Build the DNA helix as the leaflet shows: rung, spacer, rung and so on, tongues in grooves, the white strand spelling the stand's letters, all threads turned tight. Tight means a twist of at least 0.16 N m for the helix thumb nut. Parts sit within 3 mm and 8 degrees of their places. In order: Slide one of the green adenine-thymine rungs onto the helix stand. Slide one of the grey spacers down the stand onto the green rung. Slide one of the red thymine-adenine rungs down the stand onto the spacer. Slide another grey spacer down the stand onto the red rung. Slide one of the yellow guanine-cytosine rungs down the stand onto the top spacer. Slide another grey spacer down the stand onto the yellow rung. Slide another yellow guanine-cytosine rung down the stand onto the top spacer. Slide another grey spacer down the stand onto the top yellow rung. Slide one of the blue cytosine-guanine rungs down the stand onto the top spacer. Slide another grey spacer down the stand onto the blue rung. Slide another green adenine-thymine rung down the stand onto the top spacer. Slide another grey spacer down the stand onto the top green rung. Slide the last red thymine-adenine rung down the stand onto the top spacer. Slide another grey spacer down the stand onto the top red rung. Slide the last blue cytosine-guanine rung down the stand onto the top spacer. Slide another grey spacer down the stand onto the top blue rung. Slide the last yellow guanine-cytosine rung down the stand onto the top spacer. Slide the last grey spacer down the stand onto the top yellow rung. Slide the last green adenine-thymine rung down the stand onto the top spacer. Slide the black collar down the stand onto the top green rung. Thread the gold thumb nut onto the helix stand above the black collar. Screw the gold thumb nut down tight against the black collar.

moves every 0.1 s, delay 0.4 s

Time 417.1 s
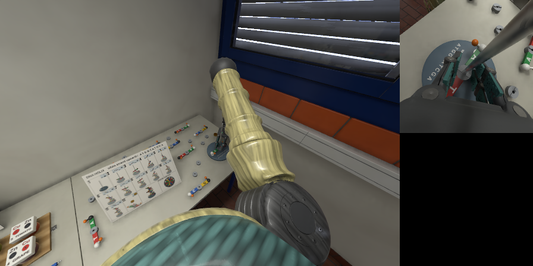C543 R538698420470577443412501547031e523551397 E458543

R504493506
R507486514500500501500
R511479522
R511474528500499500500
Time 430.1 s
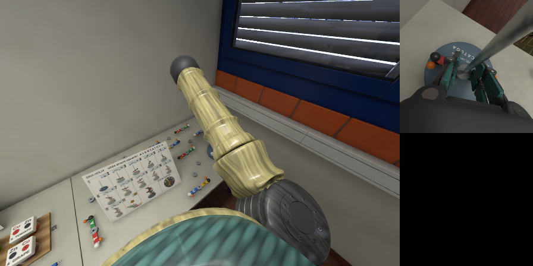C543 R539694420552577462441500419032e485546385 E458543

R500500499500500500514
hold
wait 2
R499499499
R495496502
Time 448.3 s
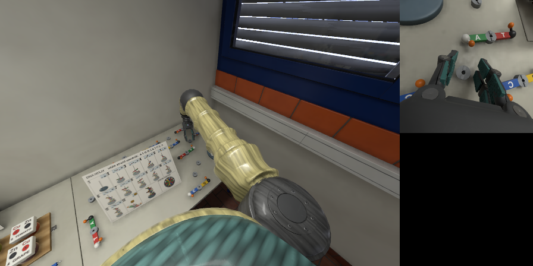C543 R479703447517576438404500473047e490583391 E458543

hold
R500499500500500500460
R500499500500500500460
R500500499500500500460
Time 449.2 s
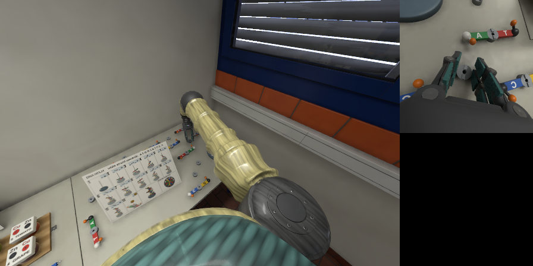C543 R480704447517576438404500473033e490584391 E458543

R500494499
R500487499
R500475500
R501465499e496467498
R504455497500499500500
R508449495500498500500
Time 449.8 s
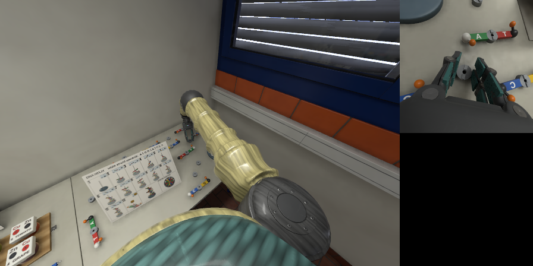C543 R480702447517576438404500474033e490581391 E458543

R513447494500498499500
R517448492499498499500
R520451490499497499500
R523452489
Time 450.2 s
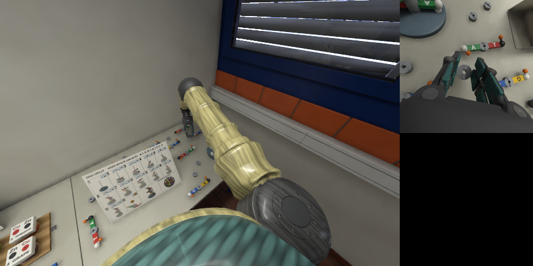C543 R482684446517577439404500472033e489562390 E458543

R526453488499498500500
R528454488499498500500
R530456487500497499500e511456485
R531458485e511459485
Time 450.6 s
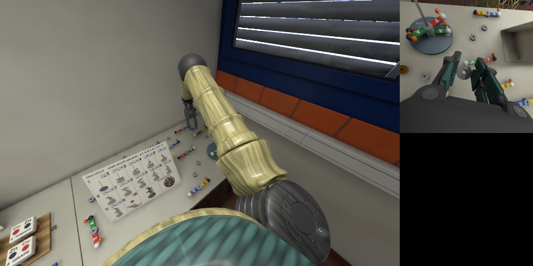C543 R490663442520577439405500470033e493539387 E458543

R533459484499498499500
R535461484499497499500
R538464483
R540467482499498500500
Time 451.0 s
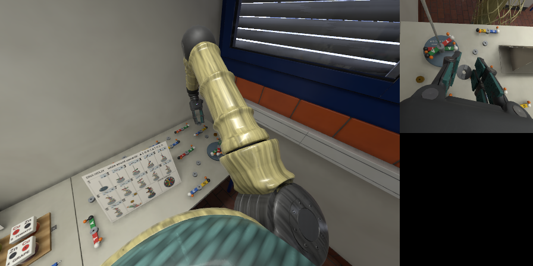C543 R501646438521577440406500467033e498524382 E458543

R542472481499498500500
R543477481499497499500
R538488482
R531499485500498499500
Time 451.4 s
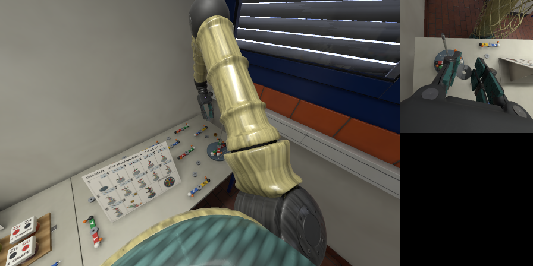C543 R519629429523577440407500464033e508504373 E458543

R520508491
R510511496
R504510498
R501506499
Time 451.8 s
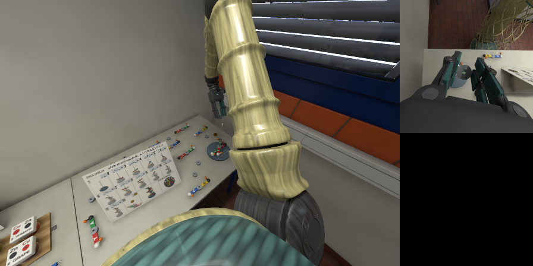C543 R535623422525577441408500461033e516495369 E458543

R500502499
R500500499
hold
hold
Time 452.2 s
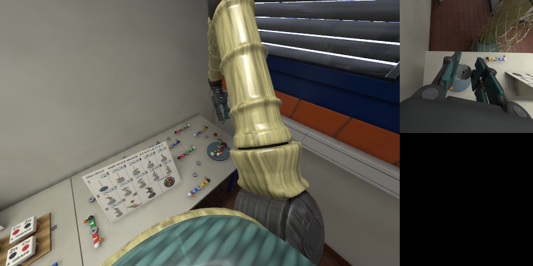C543 R538627421525576441408500461033e517497370 E458543

R499500500
hold
hold
hold
R499500498
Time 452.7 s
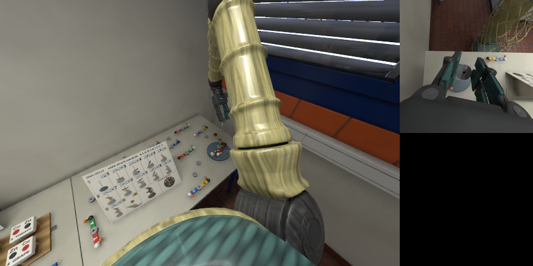C543 R538628421525577441408500461033e517497370 E458543

R499501497
R499503497
R499504498
R499505499
R500505500
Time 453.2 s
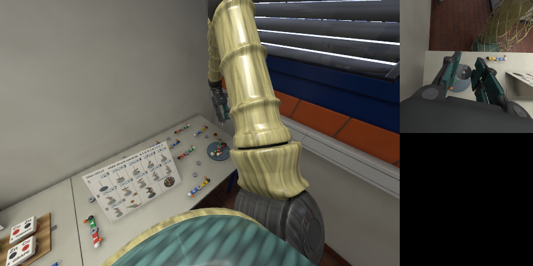C543 R538628420525577441408500461033e516497370 E458543

R500505500
R500505499
hold
hold
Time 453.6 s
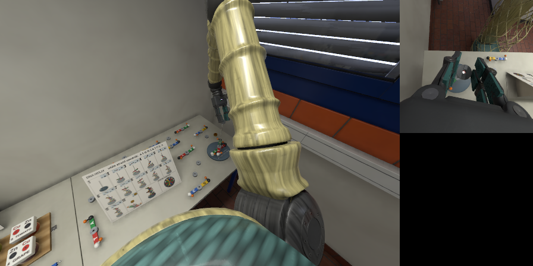C543 R538630420526577441408500461033e516498371 E458543

hold
R499503499
R500507499
R500509500
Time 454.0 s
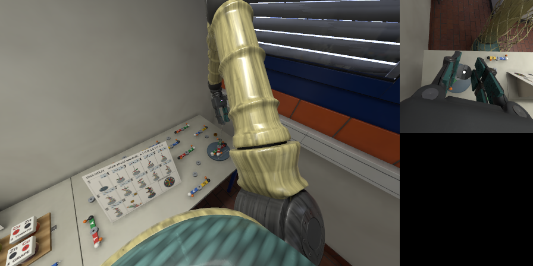C543 R538632420525577441408500461033e516499372 E458543

R500509500
R500512499
R500517499
R499523500
R499529500
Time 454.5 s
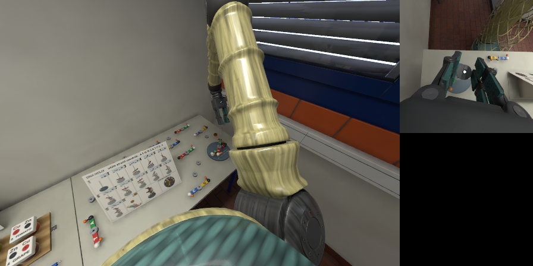C543 R538634420526577441408500461033e516501373 E458543

R500534500
R500536500
R500537499
R499537499
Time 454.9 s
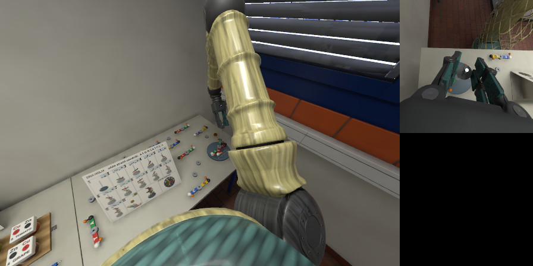C543 R538643420526576441408500461033e515508378 E458543

R499536499
R500537499
R500537499
R500536500
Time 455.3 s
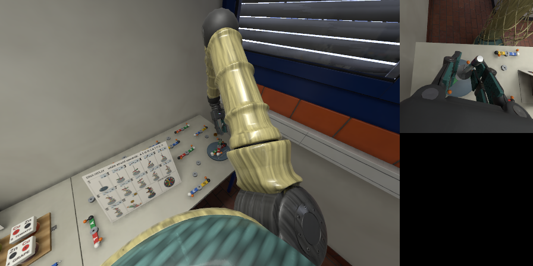C543 R538660420526576441408500461033e514519384 E458543

R499531499
R499525499
R500517499
R500512499
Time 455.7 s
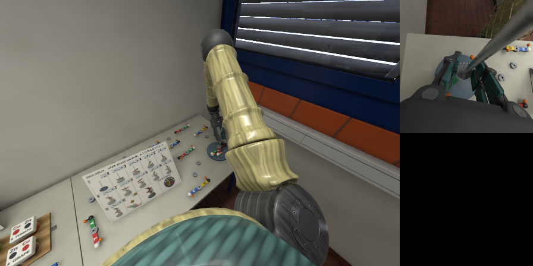C543 R538674420526576441408500461033e514529389 E458543

R500507499
R500505499
R500503500
hold
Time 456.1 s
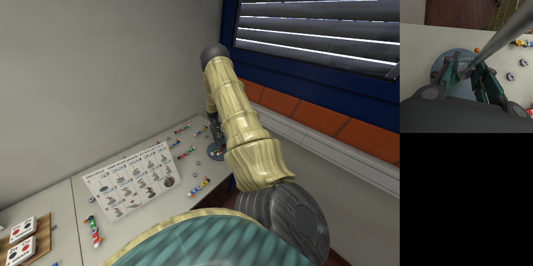C543 R538686420526576441408500460033e513538392 E458543

R499500499
hold
hold
hold
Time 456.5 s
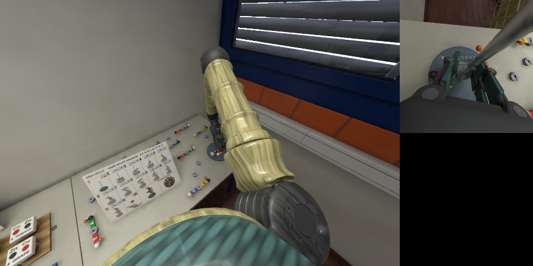C543 R538688420526577441408500461033e513540393 E458543

R500501500
R500503500
R500499499
hold
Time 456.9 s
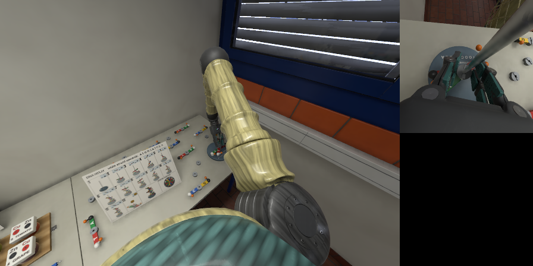C543 R538689420526577441408501461033e513541393 E458543

hold
hold
hold
hold
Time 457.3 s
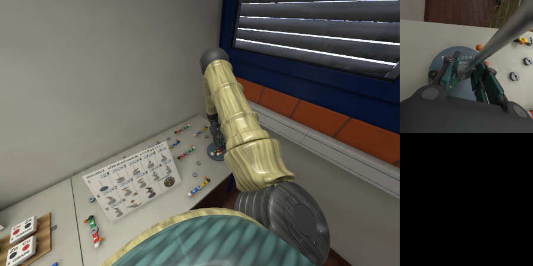C543 R538688420526577441408501461033e513540393 E458543

R500501500
hold
hold
R500501499500500500513
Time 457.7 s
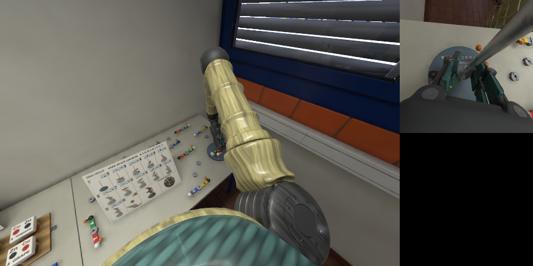C543 R538689420526577441408500461033e513540393 E458543

hold
hold
R499500500
R499499501
R496494506
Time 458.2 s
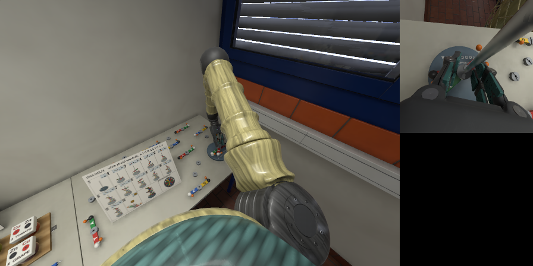C543 R538689420526577441408501461038e513541393 E458543

R493489514
R489483523
R485480529500501500500
R473480529500507500500
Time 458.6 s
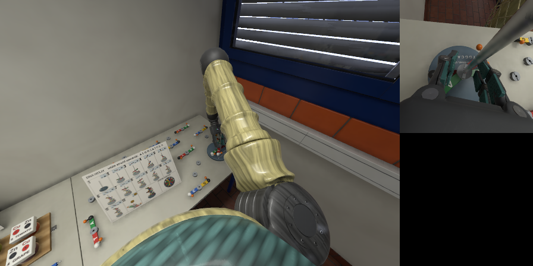C543 R538689421526576441408500461046e513541393 E458543

R462484525500514500500
R452491516500518500500
R447497508500519501500
R445500503500519501500
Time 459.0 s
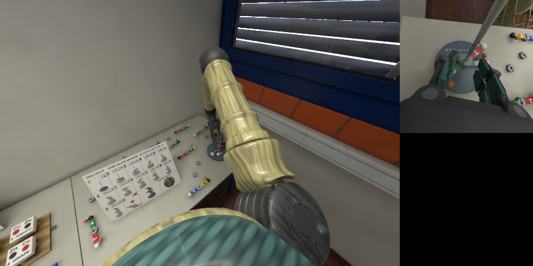C543 R532681431525577441407501462046e512541393 E458543

R445502501500519500500
R444503499500520501500
R444505498500520501500
R444506497500520501500
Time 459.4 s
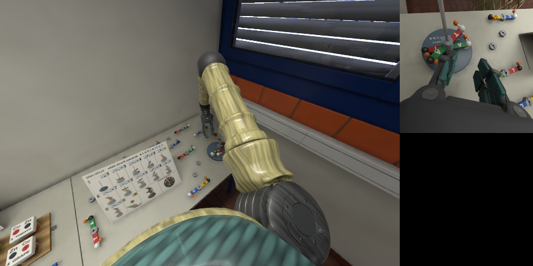C543 R514678438511577437401500484046e510544393 E458543

R444507496500520501500
R445507496500520501500
R444509496500520500500
R446511495500519500500
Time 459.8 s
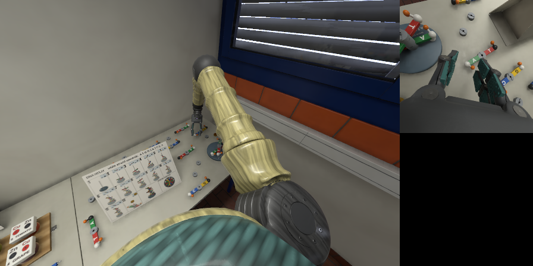C543 R488680438490577437401501516046e503548392 E458543

R447513494500519501500e484506496
R454514495501518501500
R462514495501515501500
R474514494500510501500
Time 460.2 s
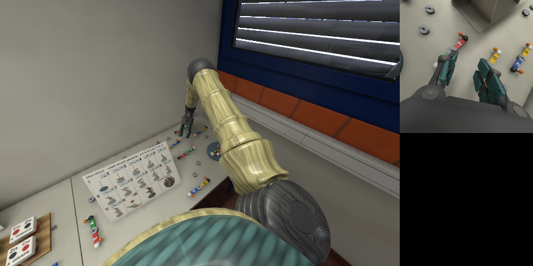C543 R464684437473577442410501543046e497551391 E458543

R485513495500505500500
R492509497
R496504498
hold
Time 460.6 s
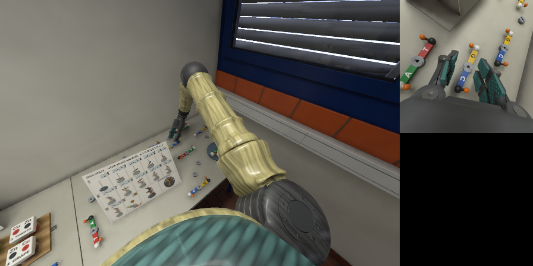C543 R446690436460577450422500562046e492554390 E458543

R500500499500501500500
hold
hold
hold
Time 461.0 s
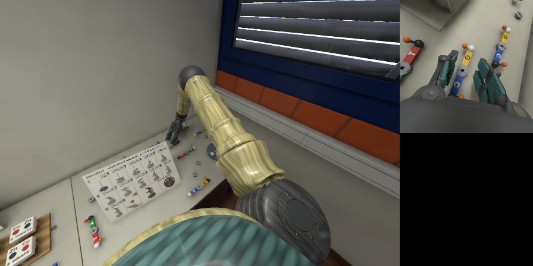C543 R443693435459577451423500564046e491556390 E458543

R498508496
R496516493
R496519494
R497517497
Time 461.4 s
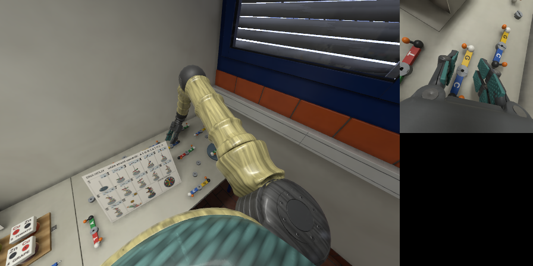C543 R443693435459577451424501565046e491556390 E458543

R499514498
R500510499
R500506500
R500503499
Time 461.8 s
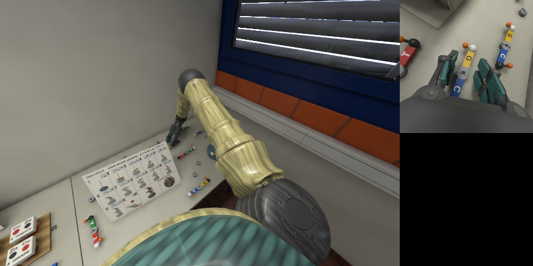C543 R442699433459577451424501565046e490560390 E458543

hold
hold
R500500500500500500460
R500500500500500500460
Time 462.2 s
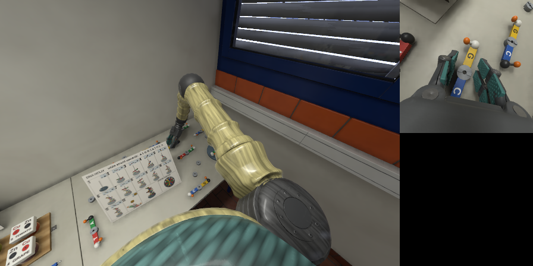C543 R441704432459577451424501565046e490565391 E458543

R500500500500500500460
R500499500501500500490
R500499499501500500490
R500499499500500500490
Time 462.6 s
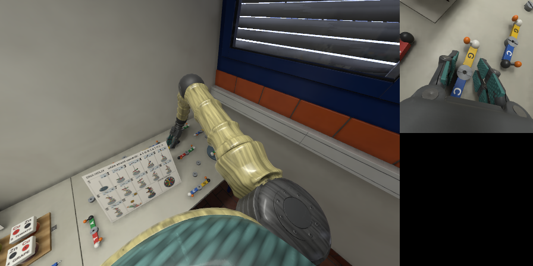C543 R441704432459577451424501565033e490565391 E458543

hold
hold
hold
hold
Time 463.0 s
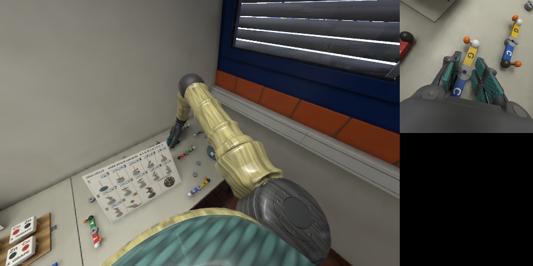C543 R441704432458577451424500565033e490564391 E458543

R499494499
R500486499
R501475500500499500500
R502465499500497500500
R507456498500492500500e499466493
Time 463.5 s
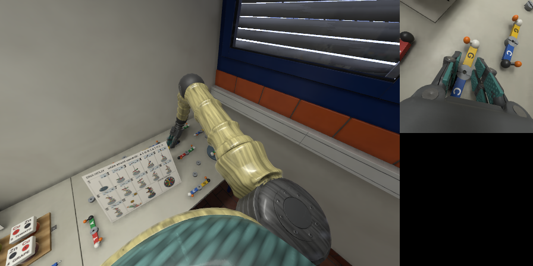C543 R441703432458577451424500565033e490564391 E458543

R513451497500487500500
R520449497499485500500
R526452496499484499500
R531455496499484499500
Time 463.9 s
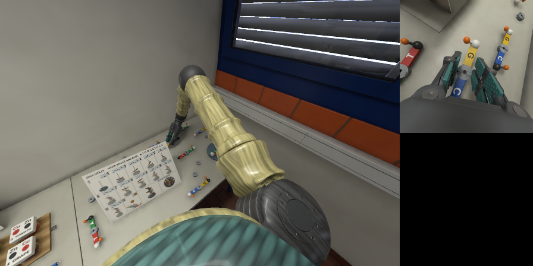C543 R442692432460577450422500563033e491556390 E458543

R533458495500484499500
R536459495500485499500
R537460495499485499500
R540462495499484499500e510472490
